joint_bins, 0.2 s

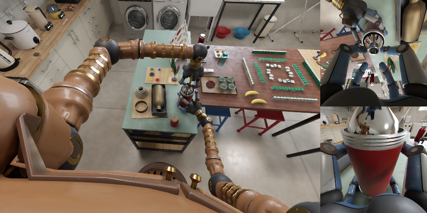R joints 21 5 -31 69 102 -33 28, 752 -3 89, 74 66 -15, 39 -60 -70, 145, tips 0 -85 179, 78 4 179, 5 80 179, -81 -4 179. L joints 23 76 -96 92 63 -80 27, 740 -5 297, 24 0 -97, -68 71 -17, 59, tips 0 39 179, 40 0 179, 0 -39 179, -39 1 179. Torso joints 553. Base. Head 16 59. Camera 102 19 981, 49 14 -86, 28 -96 0

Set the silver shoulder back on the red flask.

128 128 128 128 128 128 128 170 128 128 127 128 128 128 128 128 128 128 128 128 130 129 130 130 129 124 133 93 128 134 128 133 128 128 128 123 128 123 127 128 128 128 128 128 128 128
